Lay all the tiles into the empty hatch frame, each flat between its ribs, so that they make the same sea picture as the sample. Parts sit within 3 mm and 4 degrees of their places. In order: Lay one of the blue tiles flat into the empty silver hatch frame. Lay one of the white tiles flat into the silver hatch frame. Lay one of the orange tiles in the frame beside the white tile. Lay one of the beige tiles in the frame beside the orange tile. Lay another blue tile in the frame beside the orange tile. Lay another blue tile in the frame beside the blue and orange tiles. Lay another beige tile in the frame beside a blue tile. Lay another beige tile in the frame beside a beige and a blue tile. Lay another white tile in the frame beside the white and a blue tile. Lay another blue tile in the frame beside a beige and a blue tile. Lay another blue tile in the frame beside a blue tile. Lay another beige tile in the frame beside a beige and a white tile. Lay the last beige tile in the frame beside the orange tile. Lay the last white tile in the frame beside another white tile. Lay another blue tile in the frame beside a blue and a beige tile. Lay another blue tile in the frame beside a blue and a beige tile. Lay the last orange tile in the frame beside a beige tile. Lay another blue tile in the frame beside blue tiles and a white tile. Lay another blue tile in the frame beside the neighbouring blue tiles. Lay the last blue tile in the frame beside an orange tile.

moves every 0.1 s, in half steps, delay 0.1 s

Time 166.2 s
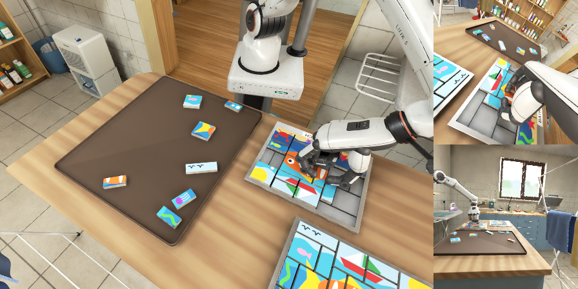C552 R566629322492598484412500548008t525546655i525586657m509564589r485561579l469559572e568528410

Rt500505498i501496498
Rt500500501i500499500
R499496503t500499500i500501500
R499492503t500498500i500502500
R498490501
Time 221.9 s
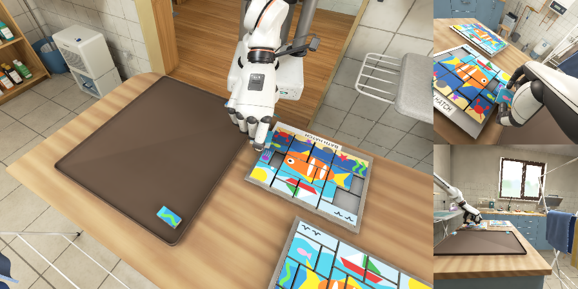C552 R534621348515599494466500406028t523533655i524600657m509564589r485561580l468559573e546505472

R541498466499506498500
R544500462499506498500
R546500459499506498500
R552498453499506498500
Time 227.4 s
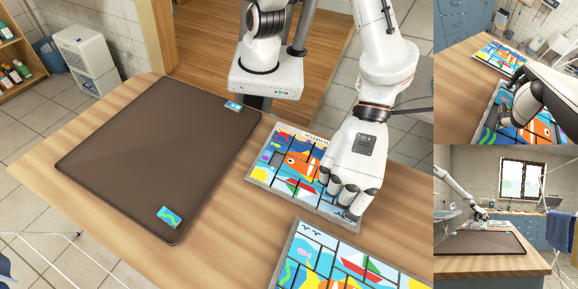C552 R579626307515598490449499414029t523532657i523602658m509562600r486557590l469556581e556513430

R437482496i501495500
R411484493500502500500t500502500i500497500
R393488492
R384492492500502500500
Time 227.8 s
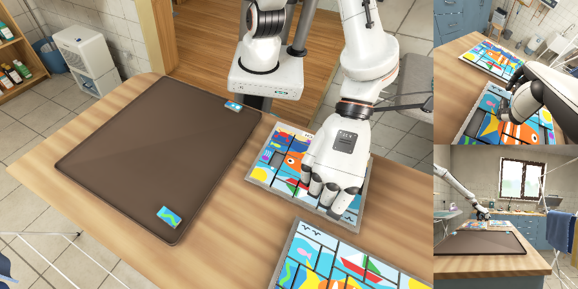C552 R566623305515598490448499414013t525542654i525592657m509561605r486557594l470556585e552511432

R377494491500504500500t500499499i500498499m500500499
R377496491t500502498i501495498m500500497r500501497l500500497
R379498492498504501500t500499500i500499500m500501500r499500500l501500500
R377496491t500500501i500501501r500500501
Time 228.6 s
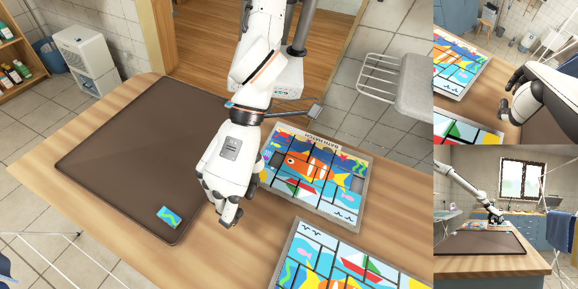C552 R513622301515598490446500416012t524542654i525590657m509562605r486557594l470556585e537513428

R379502492
R391506493498504501500
R407510493
R430512495499502503500
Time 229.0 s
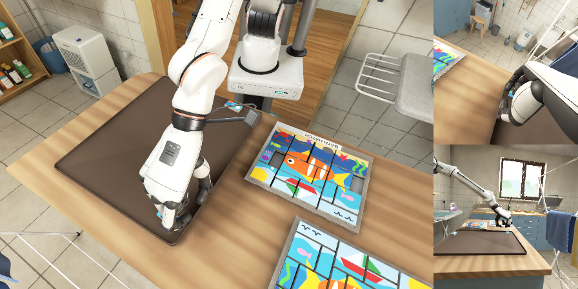C552 R486623298515598490444500417012t524542654i525590657m509562605r486557594l470556585e527518422

R454512499
R479510499
R494506501
R501504502
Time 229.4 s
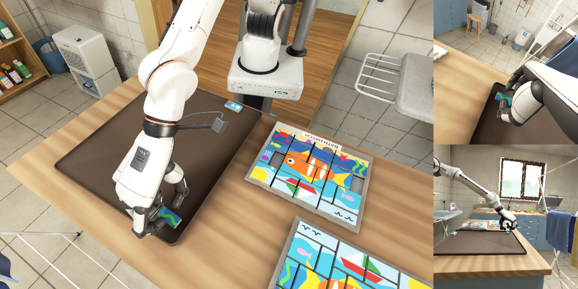C552 R475626297515598490443500418012t524542654i525590657m509562605r486557594l470556585e522521419

hold
hold
hold
hold
hold
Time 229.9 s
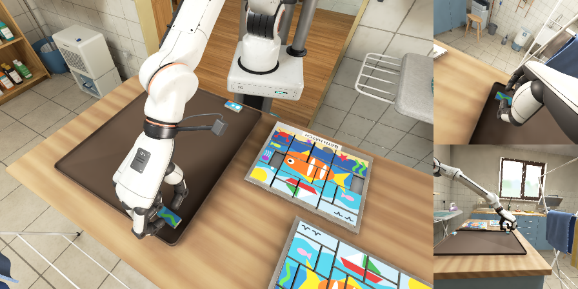C552 R475627297514598489443499418012t524542654i525590657m509562605r486557594l470556585e522522419

R503498501
hold
hold
R501498502
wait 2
R501504502
R501508502
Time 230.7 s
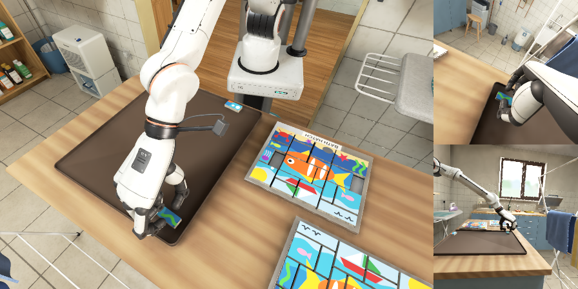C552 R475627297514598489443499418012t524542654i525590657m509562605r486557594l470556585e522521419

R503512501
R503510501
R501508502
R499504503
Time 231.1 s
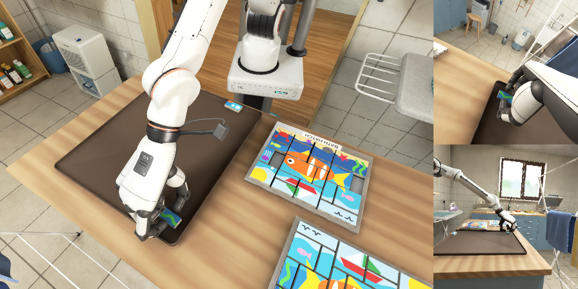C552 R475629297514598489443499418012t524542654i525590657m509562605r486557594l470556585e522522418

hold
hold
R500498500
Rt500506500i500495500
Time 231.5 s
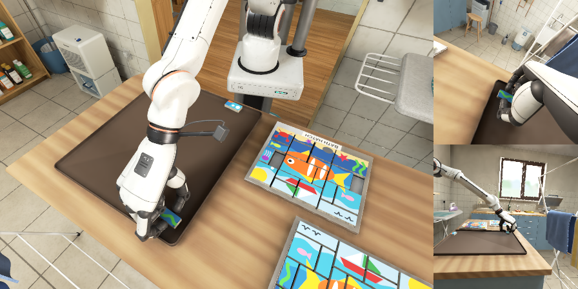C552 R475630297514598489443499418012t524542654i525590657m509562605r486557594l470556585e522522418

R501498502
Ri500495500
Rt500498500i500499500
Rt501502499i501496498m500500499r500500498l500500499
Rt501505497i501493496m500499495r500500496l500500496
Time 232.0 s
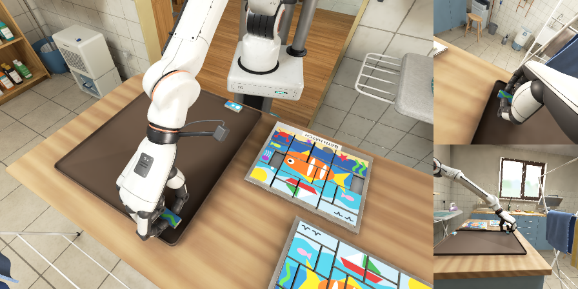C552 R475630297514598489443499418007t524546655i525586657m509562605r486557594l470556585e522522418

Rt501509496i502491495r500500496l501500496
Ri502491496m500500495r500500496l501501496
Rm500500495r500500496l501501496
Rr500500496
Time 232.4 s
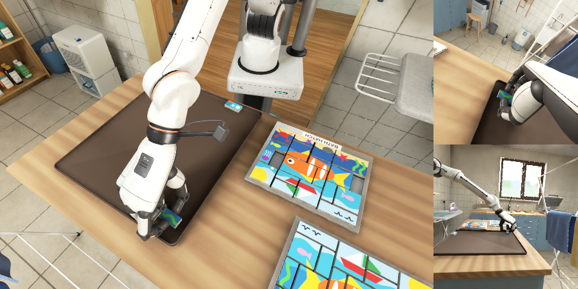C552 R475630297514598489443499418006t525546655i526586656m509562599r486557589l470556580e522522418

Ri501491496m500500496r500501496l500501497
Rm500500496r500501496l500501497
hold
R501490502m500501496r499501497l500501497
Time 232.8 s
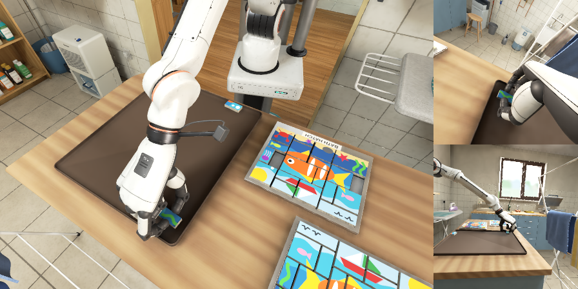C552 R475630297514598489443499418006t525546655i525586657m509562593r486558583l470558575e522522418

R501476502
R505466502m500501497r499502498l500501498
R516466505500496500500
R536474509500488500500
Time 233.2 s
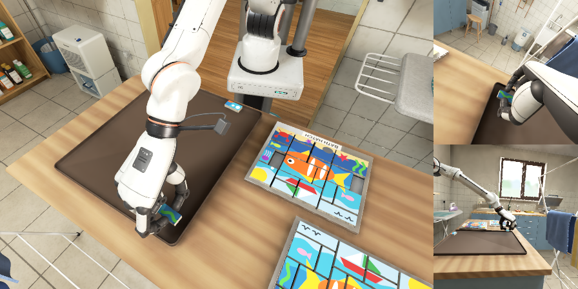C552 R476625297514598489443499418007t525546655i525586657m509563589r486559581l469559573e523521419

R560478512500482500500m500501500r500502498
R582484516502474499500
R602490520502468499500
R613494523500462500500
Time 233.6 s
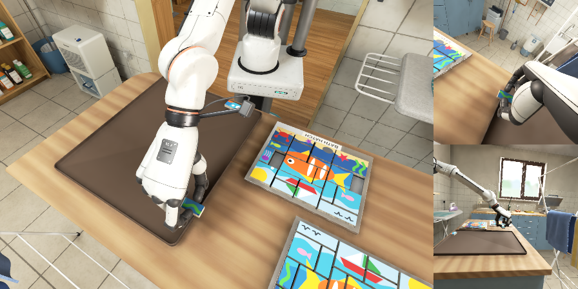C552 R491621300515599492458499409008t525546655i525586657m509564589r486561579l469559572e527517424

R617498523499458498500
R619498522501456497500
R619498522501456497500
R617498523501454497500
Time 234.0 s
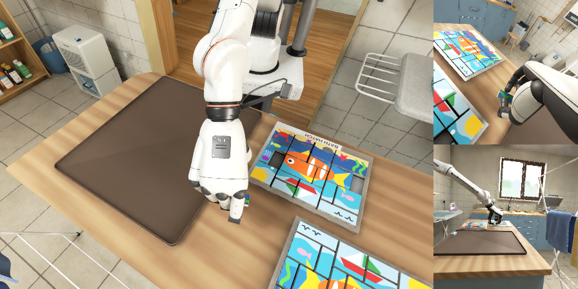C552 R517621305516599497488499401008t525546655i525586657m509564589r486561579l469559572e533514429

R620500524502452495500
R619500522502450495500
R616498522501448497500
R619498522501448497500
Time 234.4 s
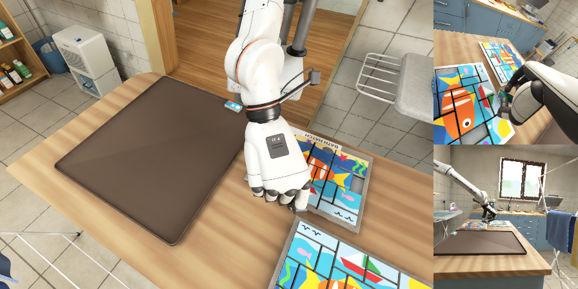C552 R543621310516599503525499403008t525546655i525586657m509564589r486561579l469559572e537513430

R619498522500446496500
R617500523500444496500
R619500522503442496500
R609504521503446496500
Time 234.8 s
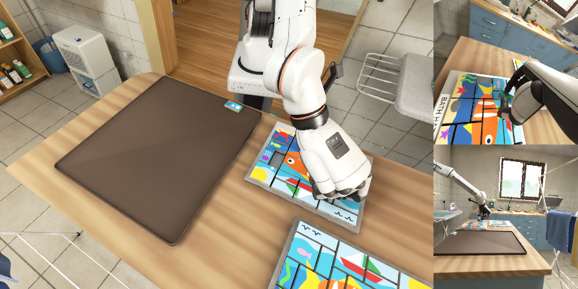C552 R569621315513599509562500422008t525546655i525586657m509564589r486561579l469559572e542514426

R592508518501454497500
R571508516501462497500
R543510510501476497500
R523510506500488496500
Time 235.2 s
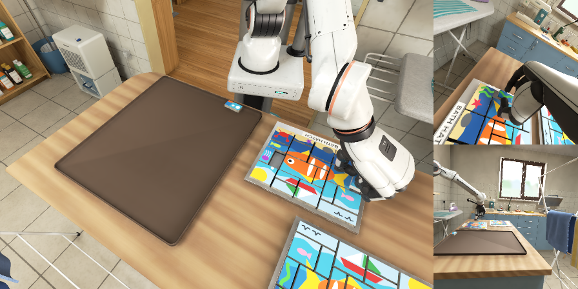C552 R588623318508599514584500445008t525546655i525586657m509564589r486561579l469559572e547518419

R509510504
R499506503501500497500
R496506502
hold
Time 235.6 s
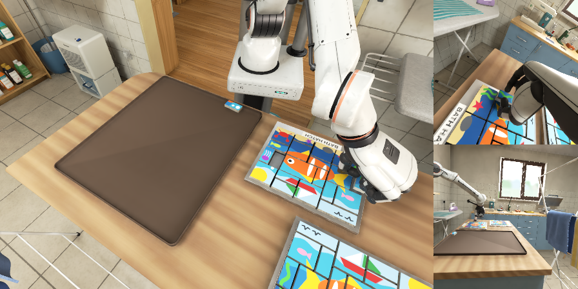C552 R590625318509599514586499448008t525546655i525586657m509564589r486561579l469559572e548520416

hold
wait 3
R496498502
hold
hold
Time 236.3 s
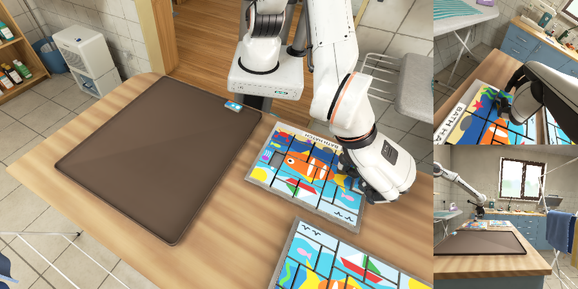C552 R590626318510599514585499448008t525546655i525586657m509564589r486561579l469559572e548520416

hold
R499498503500498500500
R499502503500496500500
R499506503500496500500
R499506503
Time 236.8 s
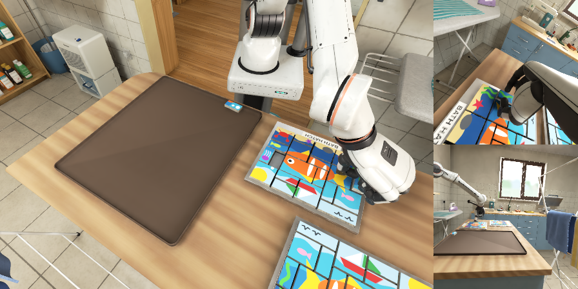C552 R589626319509598515586499450008t525546655i525586657m509564589r486561579l469559572e548520415

R498506501
R498506501
R499504503
R499502503
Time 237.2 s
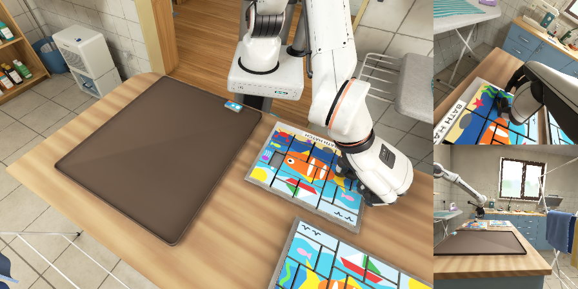C552 R589628318509598515587499450008t525546655i525586657m509564589r486561579l469559572e548521414

hold
hold
R499500503
hold
hold
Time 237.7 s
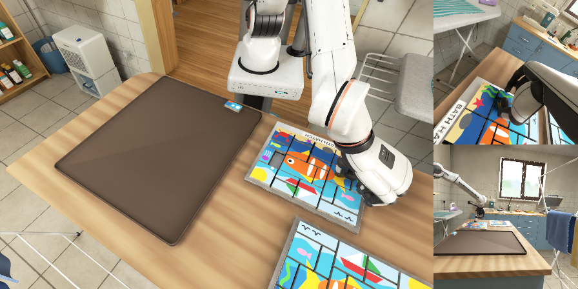C552 R590628318509598515587499450008t525546655i525586657m509564589r486561579l469559572e548521414

Rt500505498i500496498
Rt500500501i500499500
R499496503t500499500i500501500
R499492503t500498500i500502500
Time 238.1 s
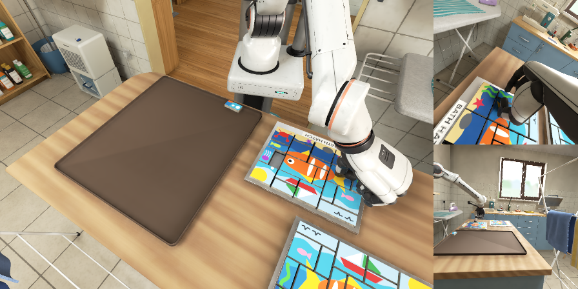C552 R590628318509598515587499450008t525546655i525586657m509564589r486561579l469559572e548521414

R498490501
Ri500502500m500498507r500498506l500500504
Rm500499508r500498505l500498504
R499498503t500501500m499500508r500497509l501497508
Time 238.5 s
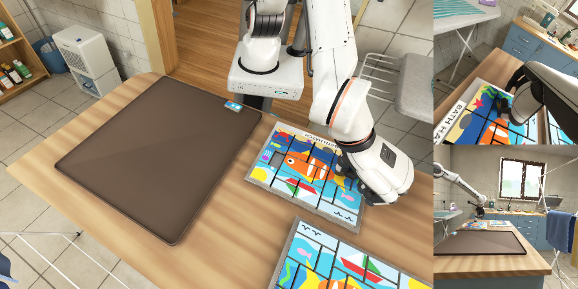C552 R590627318509598515587499450010t525544655i525588657m509563591r486560581l469559573e548521415

Rm499500508r500500506l501499505
R499492503m500499507r500500505l500500504
R499484503m500500503r500500503l500500502
R498474501m500500503r500500503l500500502
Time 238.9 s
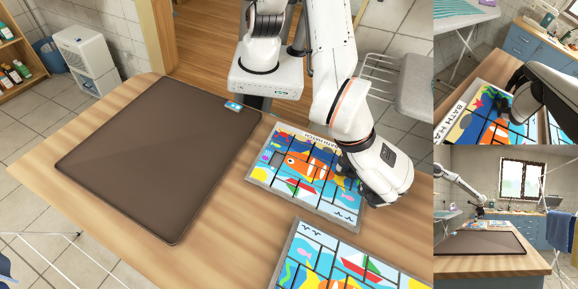C552 R590627319509598515587499450009t525545655i525589657m509562602r486559590l469557581e548521415

R498466501r500499502l501500502
R498468501r500499502
R499476503l501499501
R499486503l500499501
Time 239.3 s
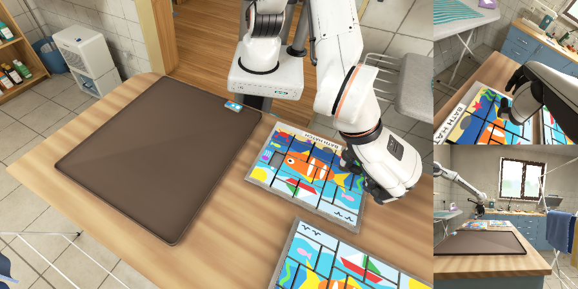C552 R590621318509599514587499450009t525545655i525589657m509562605r486558593l469557583e548519417

Rl500499501
hold
hold
B498496500
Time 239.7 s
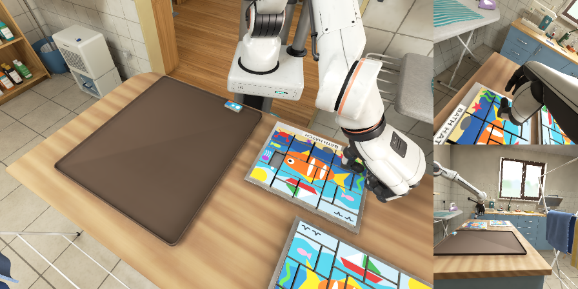C552 R590619318509598515587499450009t525545655i525589657m509562605r486557594l469555584e548519417

B494484500
B489469500
B486459500
B485460500
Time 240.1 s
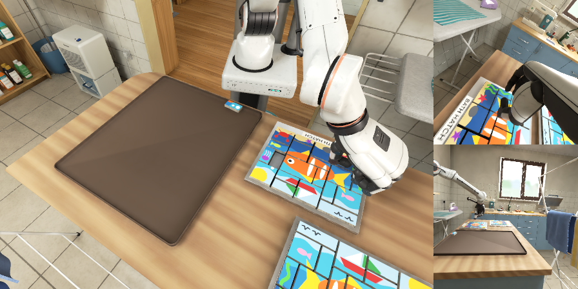C552 R581619324509598515587500450009t525545655i525589657m509562605r486557594l469555584e541519421

B488468500
B494482500
hold
hold
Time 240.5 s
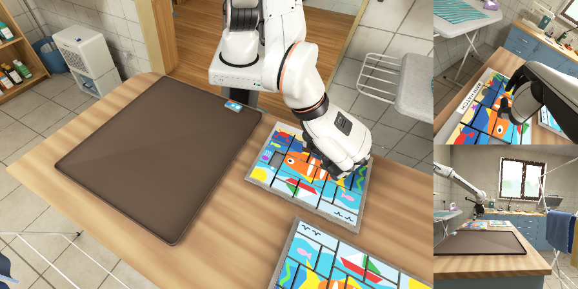C552 R570619330510598514587499450009t525545655i525589657m509562605r486557594l469555584e528519429

hold
hold
hold
hold
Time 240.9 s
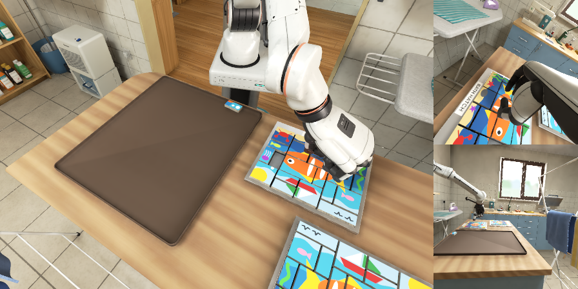C552 R571619330509598515587499450009t525545655i525589657m509562605r486557594l469555584e529519429

hold
R492502511t499496500i499503500
R481506521t499491500i499508499
R467508537500502500500t498486503i498513502
R455506552
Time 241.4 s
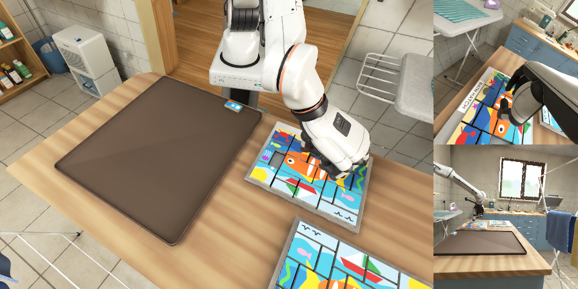C552 R569620332509599515587499450015t524541655i524593657m509562605r486557594l469555584e528518430

R440504567500502500500
R428504579500504500500
R424502584
R425500585503502501500
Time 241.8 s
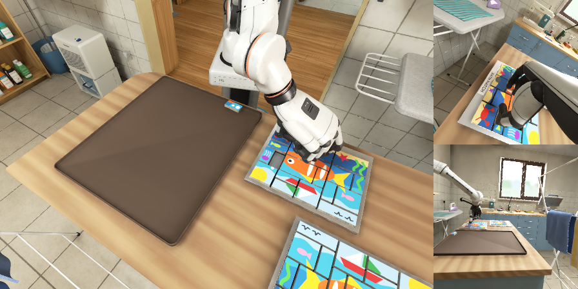C552 R557622345510599513585498448031t522530658i523603659m509562605r486557594l469555584e524512441

R425498585503502501500
R424498584504502503500
R424498584504504503500
R425500583
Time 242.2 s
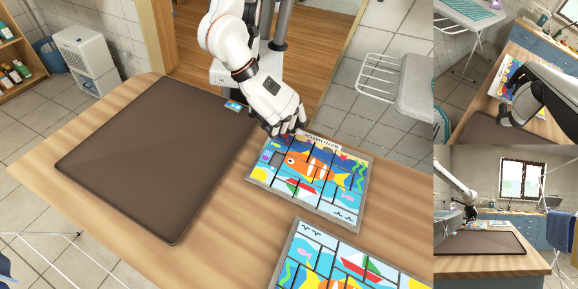C552 R540622364511599513584498446031t522530658i523603659m509562605r486557594l469555584e522507456

R427502582503502501500
R427504582504502503500
R435508571
R449512558505500502500
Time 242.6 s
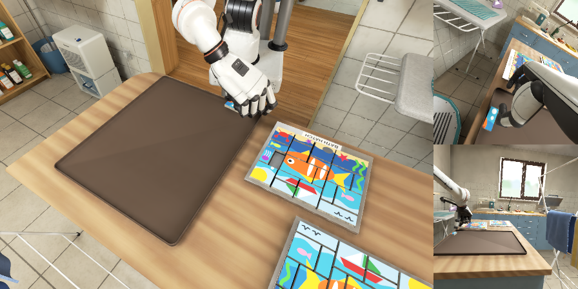C552 R524623382511599512582498443031t522530658i523603659m509562605r486557594l469555584e522505468

R464514539
R476514523504500503500
R490510512
R497506504503500501500
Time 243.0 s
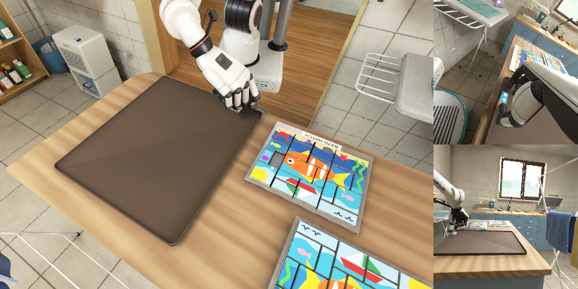C552 R515626391510599512582499442031t522530658i523603659m509562605r486557594l469555584e522505471

hold
R498500501
hold
hold
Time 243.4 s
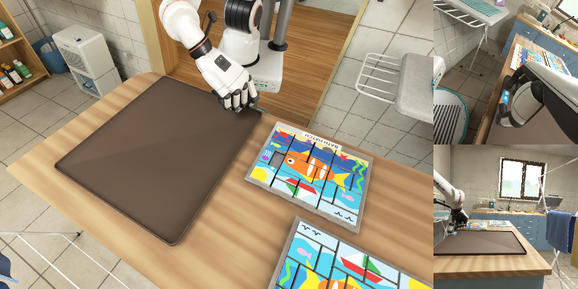C552 R515627392510599514582500442031t522530658i523603659m509562605r486557594l469555584e522505470

hold
hold
R502500499
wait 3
R500504500500498500500
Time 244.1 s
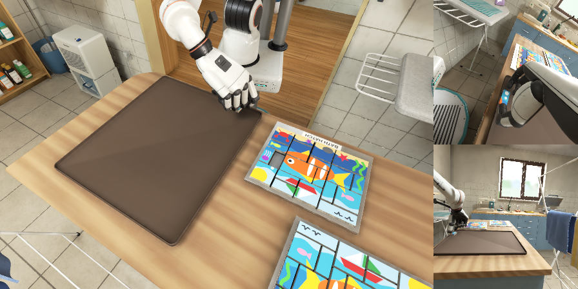C552 R515627391510599514582500442031t522530658i523603659m509562605r486557594l469555584e522505470

R502510499
R502512499
R501512502
R501508502
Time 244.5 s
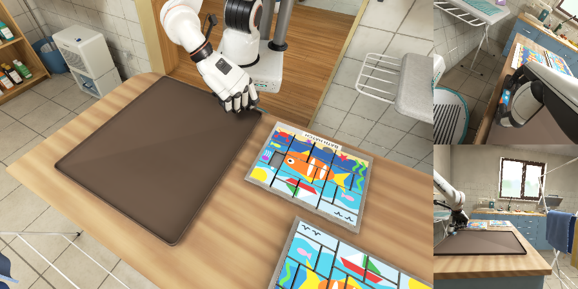C552 R516629391510599514582500443031t522530658i523603659m509562605r486557594l469555584e521505468

R501506502
hold
R500500500
Rt501503497i500497497
Rt502506497i501495498
